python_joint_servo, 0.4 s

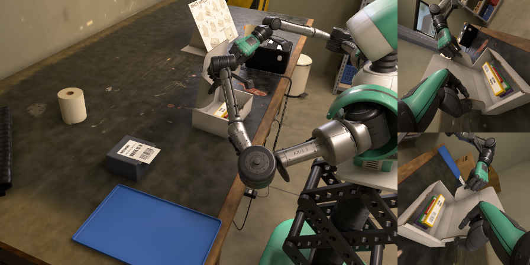R joints 88 60 -68 106 104 -52 -51, 551 -123 187, 44 14 -89, 8 98 19, 17, tips 14 12 124, 18 46 123, 6 43 73, -10 41 65, -22 39 59. L joints 68 43 -43 106 82 -66 -40, 551 67 184, 44 -13 -89, -9 98 -19, 7, tips 15 -20 124, 19 -42 120, 6 -43 72, -10 -40 64, -21 -39 57. Torso joints 223. Base. Camera 117 1039 748, 36 -73 -59, -88 -48 5
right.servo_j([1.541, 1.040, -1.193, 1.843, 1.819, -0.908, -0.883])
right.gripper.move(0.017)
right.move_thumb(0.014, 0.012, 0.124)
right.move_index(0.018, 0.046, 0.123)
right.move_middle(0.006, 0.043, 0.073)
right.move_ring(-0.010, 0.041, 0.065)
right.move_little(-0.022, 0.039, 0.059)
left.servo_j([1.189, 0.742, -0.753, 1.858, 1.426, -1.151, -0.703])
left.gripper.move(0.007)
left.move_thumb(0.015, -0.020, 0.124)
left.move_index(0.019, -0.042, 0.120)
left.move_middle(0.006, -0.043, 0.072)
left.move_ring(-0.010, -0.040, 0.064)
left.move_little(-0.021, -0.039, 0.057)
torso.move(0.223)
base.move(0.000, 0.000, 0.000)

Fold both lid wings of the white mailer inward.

right.servo_j([1.539, 1.038, -1.193, 1.842, 1.820, -0.906, -0.886])
right.gripper.move(0.000)
right.move_thumb(0.016, 0.032, 0.122)
right.move_index(0.019, 0.034, 0.118)
right.move_middle(0.006, 0.043, 0.069)
right.move_ring(-0.010, 0.040, 0.061)
right.move_little(-0.020, 0.039, 0.055)
left.servo_j([1.189, 0.741, -0.753, 1.856, 1.427, -1.151, -0.706])
left.gripper.move(0.000)
left.move_thumb(0.016, -0.036, 0.121)
left.move_index(0.020, -0.032, 0.118)
left.move_middle(0.006, -0.043, 0.067)
left.move_ring(-0.010, -0.040, 0.059)
left.move_little(-0.020, -0.040, 0.054)
base.move(0.000, 0.000, -0.001)
